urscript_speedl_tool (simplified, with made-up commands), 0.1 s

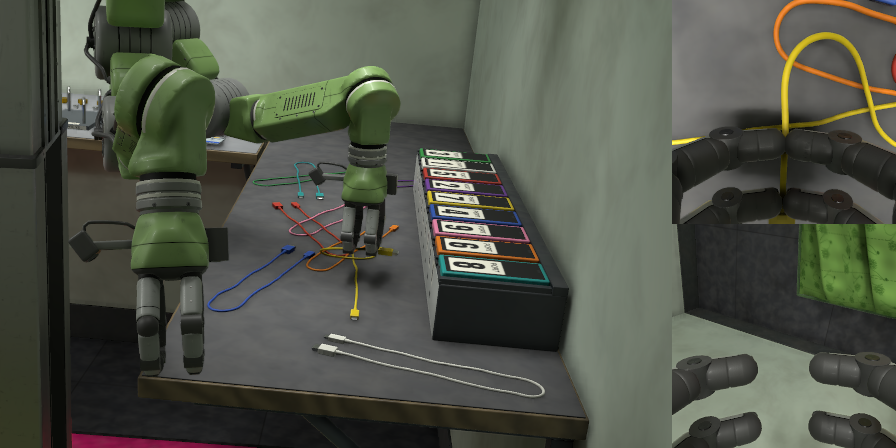R -116 393 715, 12 91 -39, -10 40 91, 26, tips 18 -21 130, 18 21 130, -18 21 130, -18 -21 131. L 81 482 1325, 4 100 0, 19 -1 98, 0, tips 18 7 131, 18 -7 131, -18 -8 130, -18 8 130. Base. Camera 523, 3 31 95, 100 -8 0

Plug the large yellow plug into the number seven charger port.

right: speedl(in_tool([0.000, 0.000, 0.000, 0.00, 0.00, 0.00]), a=5)
right: rq_move(203)
right: set_thumb([0.000, 0.000, 0.000])
right: set_index([0.000, 0.000, 0.000])
right: set_middle([0.000, 0.000, 0.000])
right: set_ring([0.000, 0.000, 0.000])
left: speedl(in_tool([-0.042, 0.070, 0.052, 0.03, -0.02, -0.33]), a=5)
left: rq_move(255)
left: set_thumb([0.000, 0.000, 0.000])
left: set_index([0.000, 0.000, 0.000])
left: set_middle([0.000, 0.000, 0.000])
left: set_ring([0.000, 0.000, 0.000])
set_base([0.000, 0.000, 0.00])
